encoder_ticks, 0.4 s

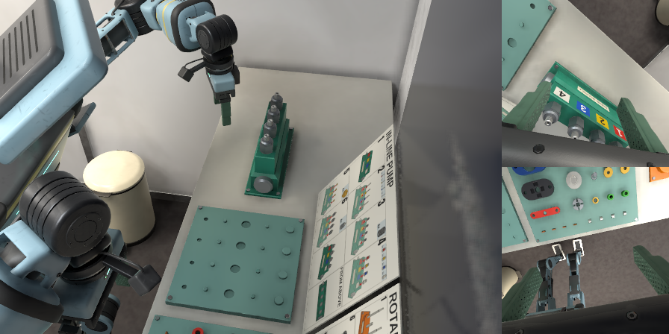R joints 151 52 -87 103 -61 114 -123, 423 -280 378, 0 0 -100, 0 -100 0, 110. L joints 148 71 -106 113 103 -99 -114, 432 384 226, 1 1 -100, -43 91 1, 80. Torso joints 404. Base. Camera 675 -589 982, -13 71 -69, 99 17 -1
3769,2643,1057,3218,1351,3341,651,110,3729,2861,839,3332,3222,926,752,80,404,0,0,2048

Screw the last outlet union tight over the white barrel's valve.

done
